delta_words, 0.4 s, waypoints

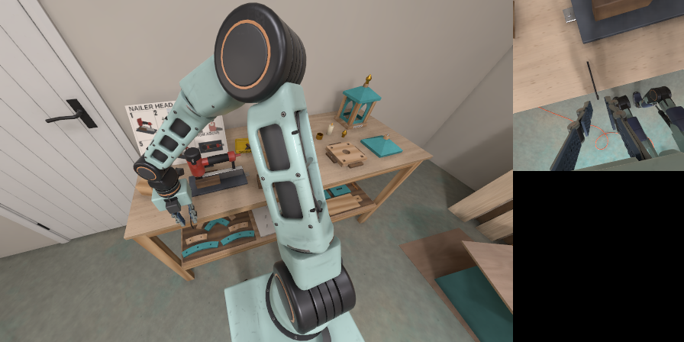R -250 573 304, 0 100 0, 95 0 30, 30. Base. Camera 619, 0 72 69, 100 0 0

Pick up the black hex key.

R left 2 down 35 away 5 tipaway 0 B500500500
